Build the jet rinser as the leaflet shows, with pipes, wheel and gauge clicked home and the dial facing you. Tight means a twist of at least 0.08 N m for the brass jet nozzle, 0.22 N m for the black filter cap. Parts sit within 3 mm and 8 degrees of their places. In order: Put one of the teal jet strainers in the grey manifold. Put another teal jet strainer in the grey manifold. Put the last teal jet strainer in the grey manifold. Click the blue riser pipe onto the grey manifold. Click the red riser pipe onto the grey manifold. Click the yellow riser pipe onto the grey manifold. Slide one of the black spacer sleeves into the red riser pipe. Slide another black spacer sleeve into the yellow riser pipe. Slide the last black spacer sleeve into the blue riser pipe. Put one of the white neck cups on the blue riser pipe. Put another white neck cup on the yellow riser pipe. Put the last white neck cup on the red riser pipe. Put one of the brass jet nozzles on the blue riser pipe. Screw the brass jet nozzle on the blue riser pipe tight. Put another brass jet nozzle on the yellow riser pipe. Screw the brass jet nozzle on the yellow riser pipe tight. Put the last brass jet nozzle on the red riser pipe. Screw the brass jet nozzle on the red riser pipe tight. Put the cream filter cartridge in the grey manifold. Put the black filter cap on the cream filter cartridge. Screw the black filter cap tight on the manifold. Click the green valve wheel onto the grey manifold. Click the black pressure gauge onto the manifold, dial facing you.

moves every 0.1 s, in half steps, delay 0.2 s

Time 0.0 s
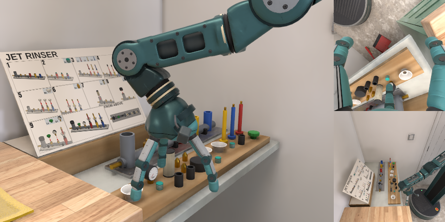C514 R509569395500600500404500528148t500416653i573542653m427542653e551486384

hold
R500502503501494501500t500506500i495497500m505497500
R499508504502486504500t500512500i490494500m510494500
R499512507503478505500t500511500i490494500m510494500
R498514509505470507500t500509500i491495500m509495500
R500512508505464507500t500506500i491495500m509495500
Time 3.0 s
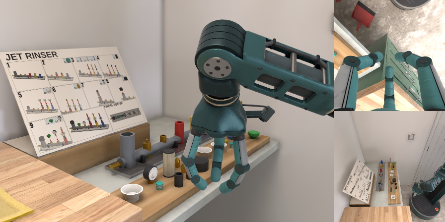C514 R530562381497600500482499402028t500477653i519511653m481511653e592520364

R530478473500462497500
R530478473500464497500
R528478472500462497500
R527476473500462497500
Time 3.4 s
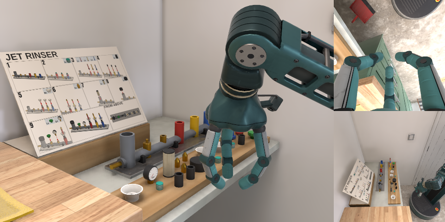C514 R535558376499600499506499400028t500477653i519511653m481511653e598521363

R527478473500462497500
R527478473501462499500
R525478472500462500500
R524476473500462500500
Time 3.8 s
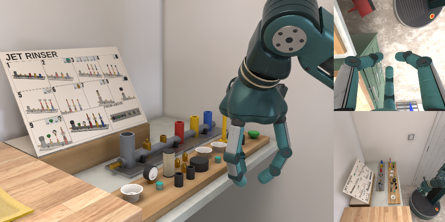C514 R541553370501600500535500406028t500477653i519511653m481511653e606523363

R524476473500464500500
R518480476499468501500
R515486481499474501500
R509490490500484500500
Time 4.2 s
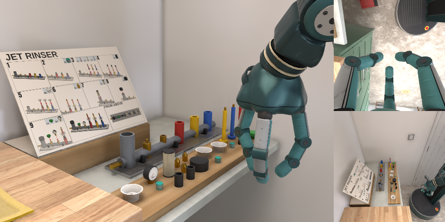C514 R546549365501600500556500417028t500477653i519511653m481511653e611523363

R504496496500494500500
hold
hold
hold
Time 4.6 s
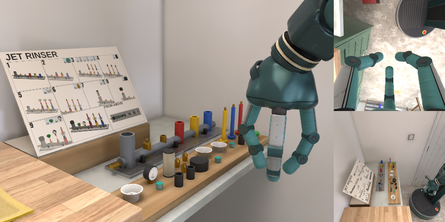C514 R547547363500600500563500423028t500477653i519511653m481511653e613524363

B500500497
B500500489
B500500477
B500500465
B500500454
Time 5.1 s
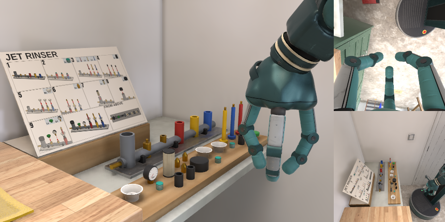C514 R547547365500600500562500421028t500477653i519511653m481511653e613524364

R500500503 B500500445
B500500436
B500500429
B500500424
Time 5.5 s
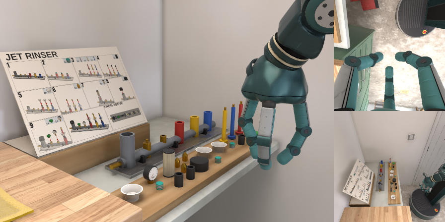C514 R549547377500600500551500414028t500477653i519511653m481511653e614524367

B500500419
B500500417
B500500415
B500500416
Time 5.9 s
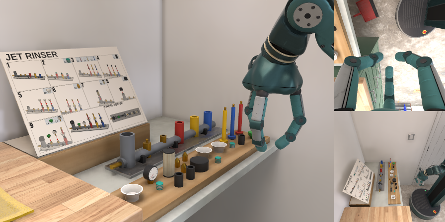C514 R555547396500600500531500405028t500477653i519511653m481511653e617524373

B500500419
B500500424
B500500429
B500500436
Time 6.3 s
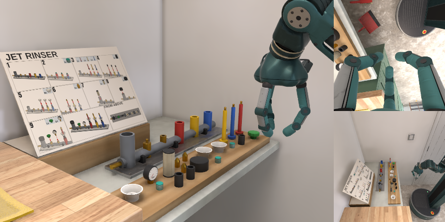C514 R566547415500600500508500400028t500477653i519511653m481511653e621524377

B500500444
B500500454
B500500466
B500500477
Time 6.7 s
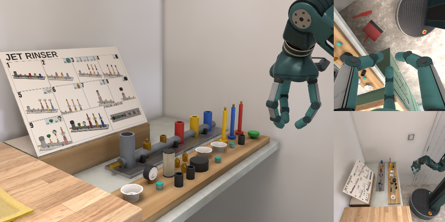C514 R577547426500600500490500400028t500477653i519511653m481511653e624524380

B500500488
R498500498 B504500498
B515500504
R498500500 B529500508
